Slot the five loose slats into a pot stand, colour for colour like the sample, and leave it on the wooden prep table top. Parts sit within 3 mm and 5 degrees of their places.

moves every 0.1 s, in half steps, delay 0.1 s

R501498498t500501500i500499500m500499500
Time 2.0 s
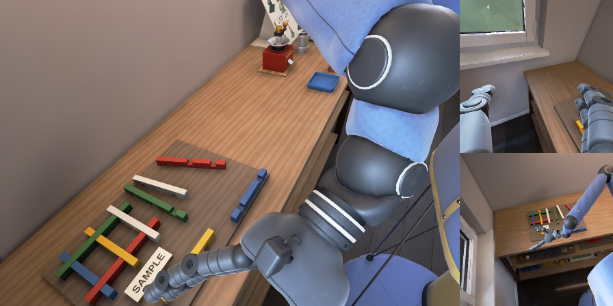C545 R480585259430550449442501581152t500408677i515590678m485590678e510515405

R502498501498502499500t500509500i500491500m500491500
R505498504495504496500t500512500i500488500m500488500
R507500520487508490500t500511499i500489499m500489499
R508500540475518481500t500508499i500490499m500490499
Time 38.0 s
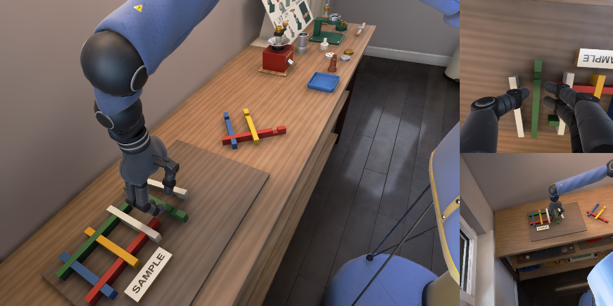C545 R441629344501600500448501415025t500476676i515523678m485524678e516506416

hold
R501500496
R503510497
R503522497
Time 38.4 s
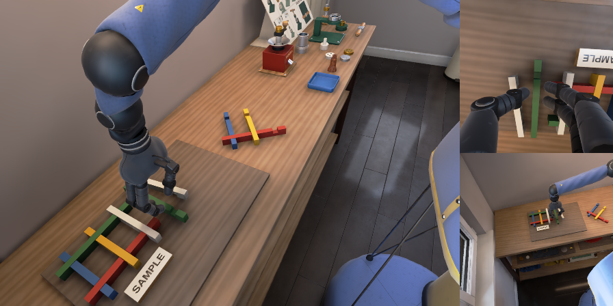C545 R441629344500600500448500415025t500476676i515523678m485524678e516506416

R503530499500498500500
R503532499
R503526497
R503518497
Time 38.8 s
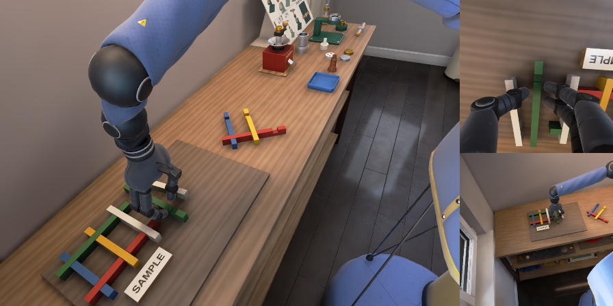C545 R441635344500600500449500414025t500476676i515523678m485524678e515510416

R501508498
hold
hold
R501500498t500504500i500496500m500496500
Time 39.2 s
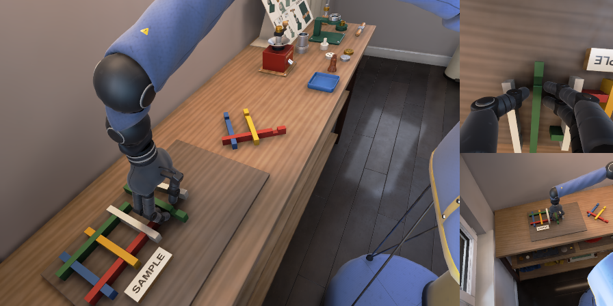C545 R442638344500600500449500414025t500476676i515523678m485523678e514512417

hold
Rt500504500i500496500m500496500
Rt500504500i500496500m500496500
Rt500504500i500496500m500496500
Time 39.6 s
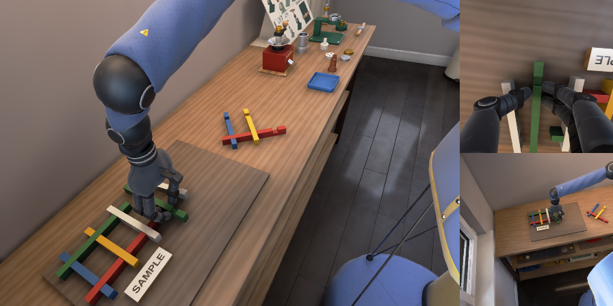C545 R442638344500600500449500414017t500480676i515519678m485520678e514512417

Rt500504500i500496500m500496500
Rt500499500i500501500m500501500
Rt500506497i500495498m500495498
Rt500514494i500490496m500490496
Rt500519492i500485495m500486495
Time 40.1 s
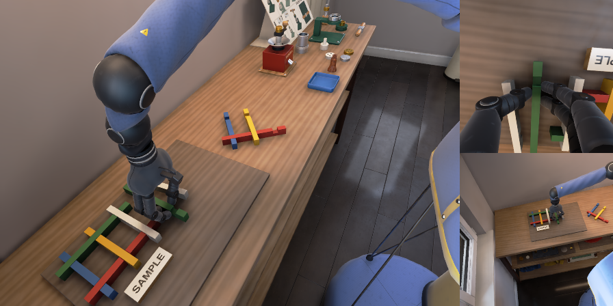C545 R442638344500600500449500414014t500481676i515517678m485518678e514512417

Rt500517493i500486495m500486495
hold
hold
R501486498
R501472498e505484498
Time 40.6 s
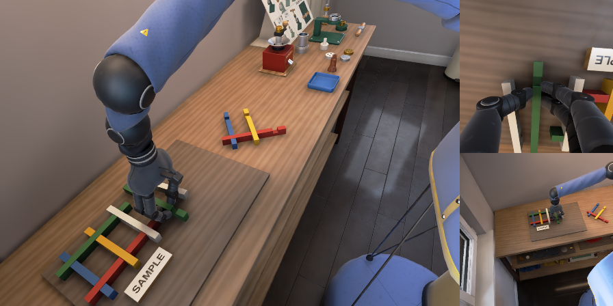C545 R442638344500600500449500414010t500484676i515516678m485517678e514512417

R503452499e510472497
R506442502e514468503
R515454517500496500500e517474517
R527476535500492500500e522482537
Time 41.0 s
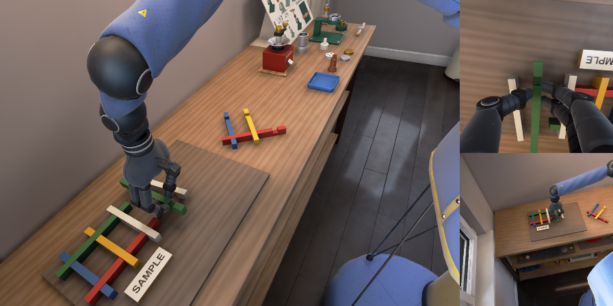C545 R442630344500600500449500414010t500484676i515516678m485517678e517506417

R546494557500486500500e531488562
R560496580500484500500e542488584
R570496593499480497500e553486594
R573498596499478497500e559486595
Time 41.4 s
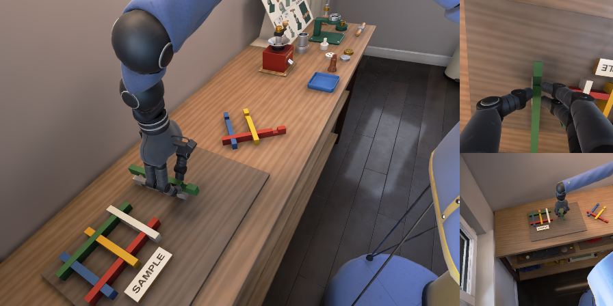C545 R453627359500600500458499409010t500484676i515516678m485517678e527500436

R574498594501478498500e561488589
R573496596501480498500e565490586
R573498598501480498500e571490587
R573498596499480497500e574492584
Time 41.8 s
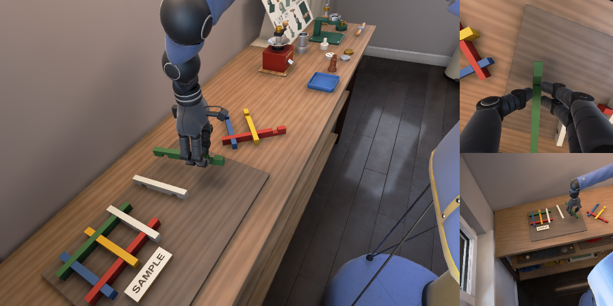C545 R467627378500600499472499404010t500484676i515516678m485517678e538498451

R573498596499480497500e578494581
R573498596501478498500e581498578
R573498596501478498500e584500575
R572498594501480498500e588502572
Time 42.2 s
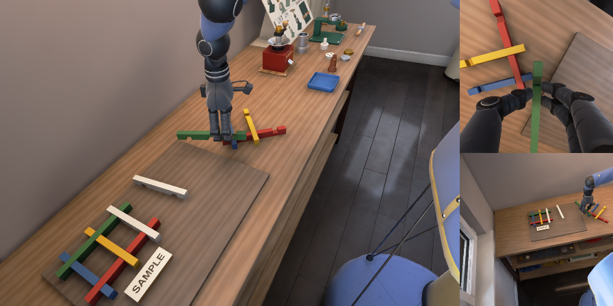C545 R485627402501600498490498401010t500484676i515516678m485517678e561496473

R572496596500480500500e592502567
R572498596501480498500e594512568
R570500593501480498500e592542576
R565508584501482498500e585550568
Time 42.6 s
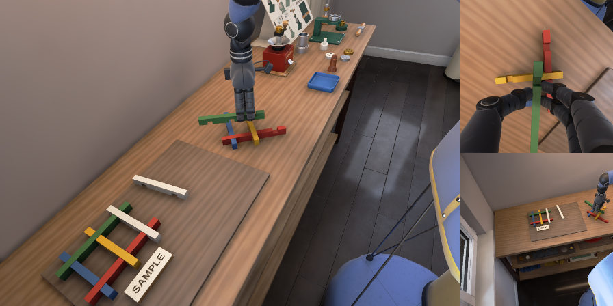C545 R498627421501600497503497400010t500484676i515516678m485517678e577496484

R549520565501486498500e561538546
R531526541501490498500e535526527
R515522517
R505510504i500485494m500486494
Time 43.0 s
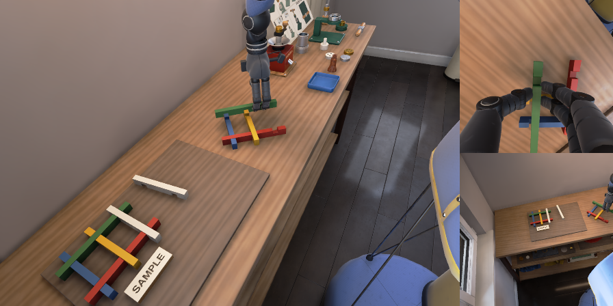C545 R509631436502600496514496401010t500484676i515516678m485517678e591505495

R503502499
hold
R501498498
hold
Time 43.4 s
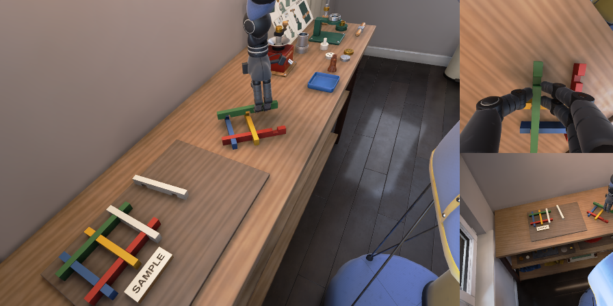C545 R510633436502600497514496401010t500484676i515516678m485517677e591506496

hold
hold
R501498496501500503500
R501500498500500504500
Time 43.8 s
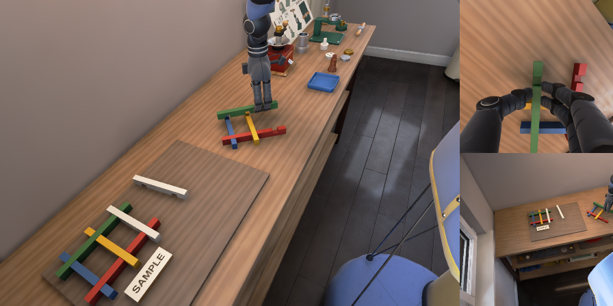C545 R509633436502600497514497401010t500484676i515516678m485517677e591506496

R501504498499500504500
R501508498
R501510498
R501508498e499522508
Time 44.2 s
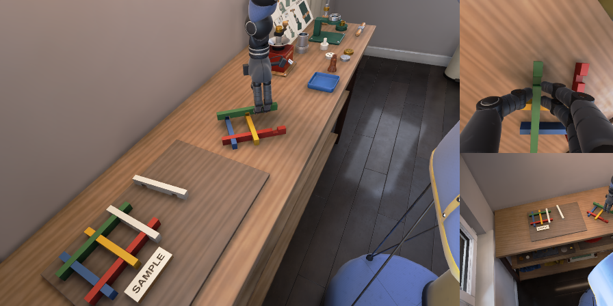C545 R509635436500600496514496401010t500484676i515516678m485517677e592507497

R501508498e503532514
R501508498e501534513
R501508498e499524508
R501508496e498518506
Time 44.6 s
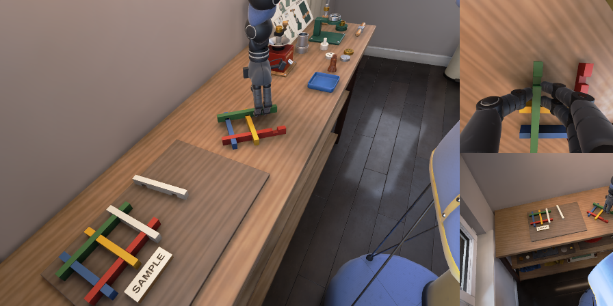C545 R509637437500600496514496401010t500484676i515516678m485517677e591512499

R501508496e499514504
R501508498e500512504
R501510498e500510504
R501510498
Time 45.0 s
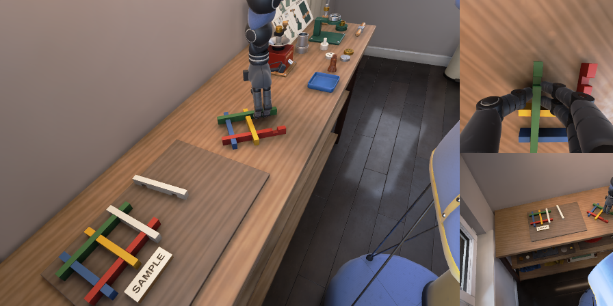C545 R509640437500600496514496401010t500484676i515516678m485516677e591514499

R501506496
hold
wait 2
Rt500508497i500493497m500493497
Rt500501500i500499500m500499500
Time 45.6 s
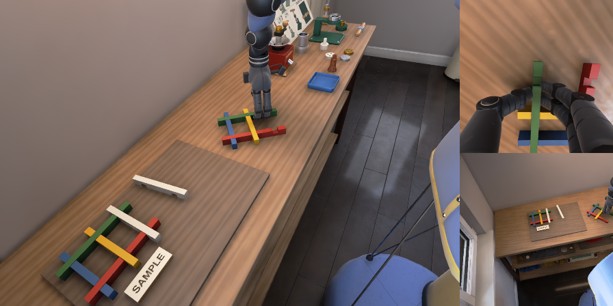C545 R509641436500600496514496401010t500483676i515516678m485516677e590515499

Rt500499500i500501500m500501500
Rt500498500i500503500m500503500
Rt500497500i500504500m500504500
Rt500493500i500508500m500508500
Rt500492500m500506500
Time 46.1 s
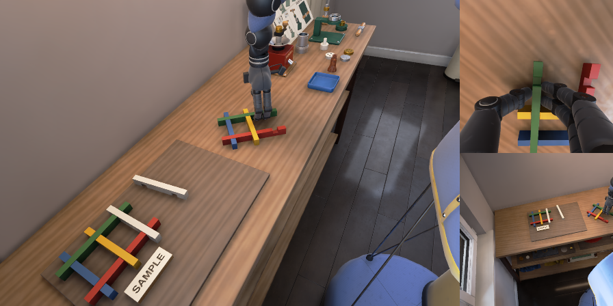C545 R509641436500600496514496401016t500480676i515519678m485519678e590515499

hold
Rm500502500
Ri500501500
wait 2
R501484498
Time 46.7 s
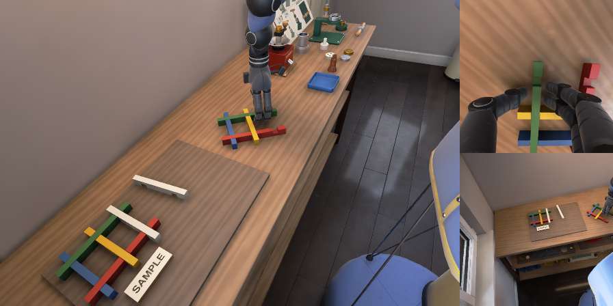C545 R509641436500600496514496401031t500473676i515526678m485526678e590515499

R501468498
R501446496
R497434492
R481442477500504500500e490470483
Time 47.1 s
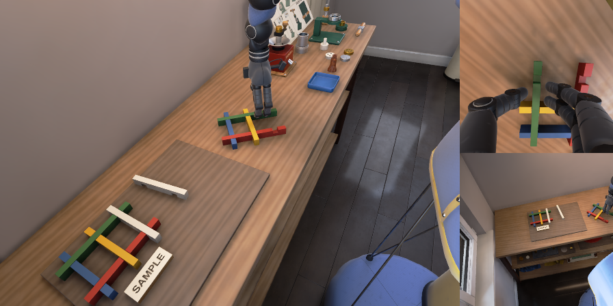C545 R509633436500600496514496401031t500473676i515526678m485526678e593511499

R464466462501508498500e459474473
R439484437503512499500e421486460
R419494418502516501500e399490446
R407498404500520500500e388494436
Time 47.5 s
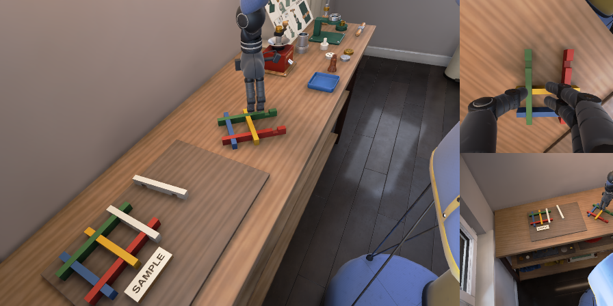C545 R501627429500600497509497400031t500472676i515526678m485526678e583506493

R406496402500522500500e387498427
R404496401502520501500e391504424
R404496401502520501500e395508419
R402498400501520503500e401510415
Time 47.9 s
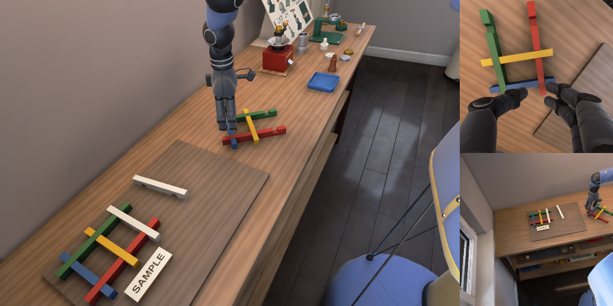C545 R478627406501600498492498400031t500472676i515526678m485526678e553505471

R404498401501520503500e406512411
R402496400501520503500e409516405
R404498401501520503500e414520403
R402498400501520503500e419520396
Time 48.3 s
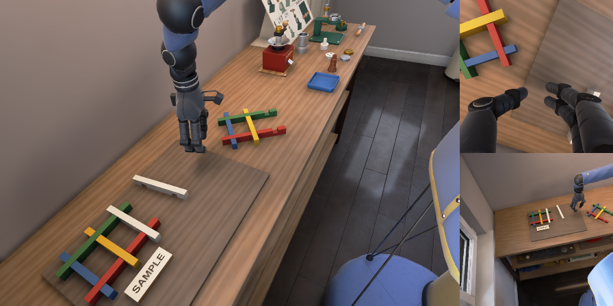C545 R459627387501600499478500402031t500472676i515526678m485526678e537506456

R407498404501520503500e426522395
R419502418501518503500e438526406
R434506433501514503500e451526422
R459508458501508503500
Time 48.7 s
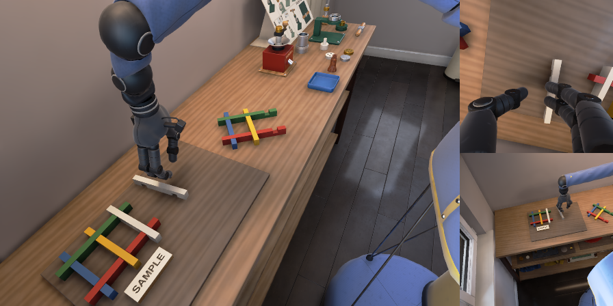C545 R438628366501600500463500407031t500472676i515526678m485526678e519511429

R480504479499504502500
hold
R500498500
hold
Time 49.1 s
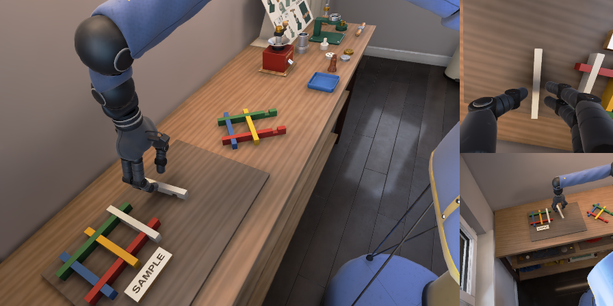C545 R433629362501600500460500408031t500472676i515526678m485526678e517513426

hold
R501510496
R501524498
R501532498502500501500
